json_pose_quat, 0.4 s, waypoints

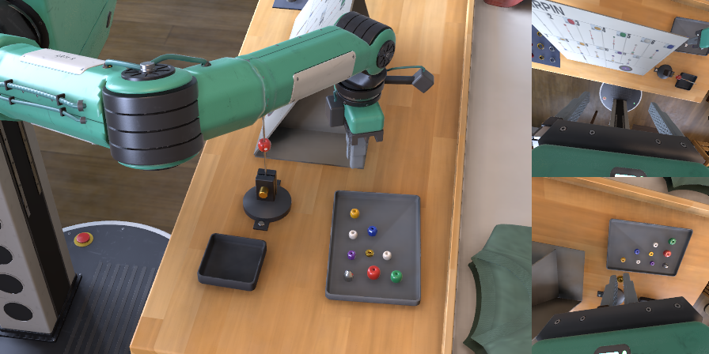R 596 -166 980, 0 0 -100, 33 -94 0, 11. L 420 81 1219, 0 0 -100, 0 -100 0, 110. Camera 652 -1160 1901, -14 70 -70, 99 16 -3
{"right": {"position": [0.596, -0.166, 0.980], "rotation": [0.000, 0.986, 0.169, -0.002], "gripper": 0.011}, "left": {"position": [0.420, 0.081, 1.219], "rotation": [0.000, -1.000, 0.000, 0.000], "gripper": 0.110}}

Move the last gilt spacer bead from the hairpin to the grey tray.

{"right": {"position": [0.640, -0.167, 0.910], "rotation": [0.000, 0.986, 0.169, 0.003], "gripper": 0.008}}
